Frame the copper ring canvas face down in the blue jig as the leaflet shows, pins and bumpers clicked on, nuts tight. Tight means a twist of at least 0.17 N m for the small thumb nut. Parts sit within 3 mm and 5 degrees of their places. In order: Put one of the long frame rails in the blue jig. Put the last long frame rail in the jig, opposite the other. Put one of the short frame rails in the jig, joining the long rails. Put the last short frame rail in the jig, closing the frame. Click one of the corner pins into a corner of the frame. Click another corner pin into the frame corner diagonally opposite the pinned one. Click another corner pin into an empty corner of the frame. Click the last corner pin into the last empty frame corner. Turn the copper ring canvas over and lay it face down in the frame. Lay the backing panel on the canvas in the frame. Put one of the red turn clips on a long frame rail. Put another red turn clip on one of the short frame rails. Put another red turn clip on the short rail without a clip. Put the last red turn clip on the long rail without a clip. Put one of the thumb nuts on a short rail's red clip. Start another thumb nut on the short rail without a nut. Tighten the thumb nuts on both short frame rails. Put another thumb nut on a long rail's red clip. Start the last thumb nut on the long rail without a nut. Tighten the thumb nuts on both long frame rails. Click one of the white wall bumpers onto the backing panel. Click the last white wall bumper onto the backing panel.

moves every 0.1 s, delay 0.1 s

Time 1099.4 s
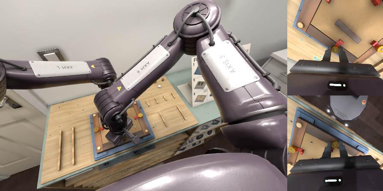C551 R476644298501600500436500423022e531533324 L460644341500600500432500427022e425536286

R500500499501550500500 L500499499500555500500e501503501
R500500499501551500500 L500499499500555500500e502502501
R500500499500551500500 L500499499500555500500e502499500
R500500499500551500500 L500499499500555500500e500501500
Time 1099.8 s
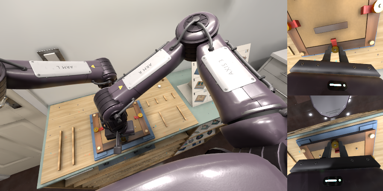C551 R476644298500600500402500480022e534539326 L460644341500600500400500491022e425536285

R500500499500551500500 L500499499500555500500e501503501
R500500499500551500500 L500499499500555500500e501503501
R500500499500551500500 L500499499500555500500e502501501
R500500499500551500500e502507501 L500499499500554500500e503500501
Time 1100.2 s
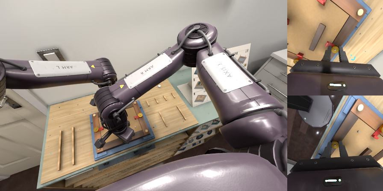C551 R476644298500600500422500562022e536545328 L460644341500600500435500576022e425536285

R500500499500548500500e498497499 L500499499500551500500e503501501
R500500499500530500500 L500499499500532500500
R500500499500511500500 L500499499500512500500
hold
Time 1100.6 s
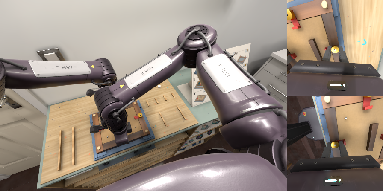C551 R476644299500600500473500596024e536545328 L460644341500600500496500600022e425535286

L500499499500501500500
R500500499501503500500
R500500499501513500500
R500500499500522500500
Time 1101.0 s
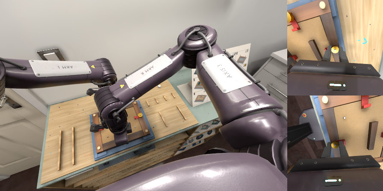C551 R476644298500600500477500597024e536546328 L460644341500600500498500600022e425535285

R500500499500517500500
hold
hold
R500500499500512500500e500499500
